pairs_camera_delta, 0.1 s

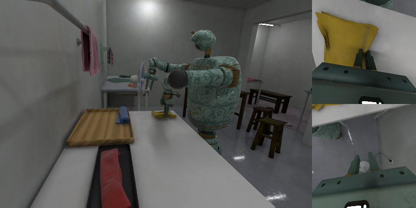R -61 -130 1364, -21 97 16, -95 -16 -27, 26. L 69 73 1127, -6 95 31, 23 31 -92, 10. Base. Camera 386, 6 -96 -26

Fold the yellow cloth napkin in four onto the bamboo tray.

R: position x=+0 y=+0 z=+0 | L: position x=-2 y=-23 z=-1 rotation rx=-1.1 ry=-0.5 rz=-0.2 grip=-1 | base forward=+0 left=+0 turn_left=+0.0
